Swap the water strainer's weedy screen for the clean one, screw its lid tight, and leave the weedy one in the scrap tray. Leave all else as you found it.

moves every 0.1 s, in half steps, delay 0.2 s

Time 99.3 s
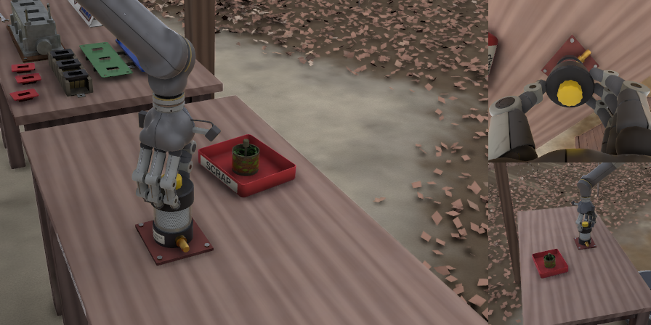C531 R470673518500600500457500410083t500447676i530543678m500553678r470544678e391544523

R498500500500586500500
R498500500500572500500
R498500502502558500500i500488498r500484498
R493500508502548502500i500492498r500480497
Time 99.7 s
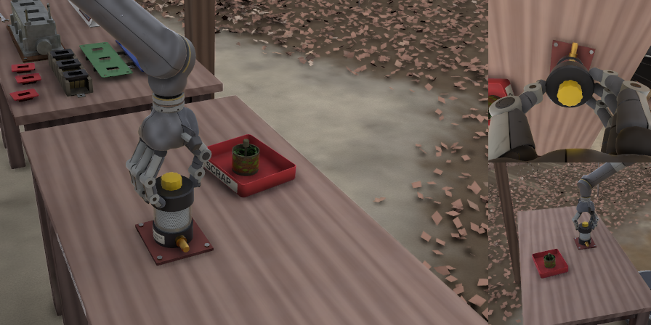C531 R470673518500600499414500449082t500447676i530541678m500553678r470544678e388550530

R493498514502534500500i500496499r500478497
hold
hold
Rt500525496i500499499m500483498r500482498
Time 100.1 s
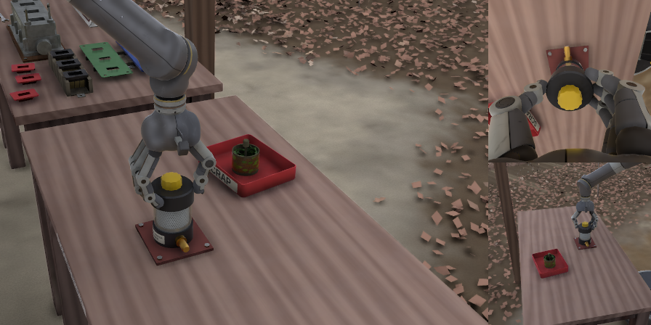C531 R471673516500600499404500471081t500448675i530535677m500552678r470549678e387552533

R493496516t500508500m500494500r500494500
Rt500499500i500501500m500501500r500501500
Rt500498500i500502500m500502500r500502500
Rt500497500i500504500m500503500r500503500
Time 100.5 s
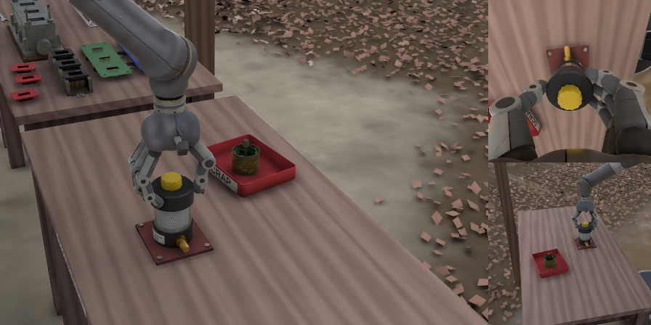C531 R471673516500600499404500472083t500447676i530535677m500553678r470549678e387552532

R493494518t500497500i500506500m500504500r500504500
R493480518t500488500i500524500m500512500r500511500
R495460514t500482500i500532500m500516500r500515500
R496438502t500487500i500536497m500510500
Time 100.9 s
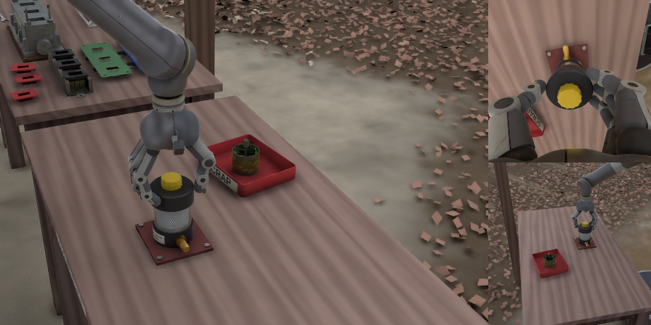C531 R470672517500600500403500478091t500443676i530540678m500557678r470553678e387552533

R492424493502502496500t500495500i500515499m500502500
R477426486507500484500i500501500
R457440481510500475500
R449452480512500473500i500496501
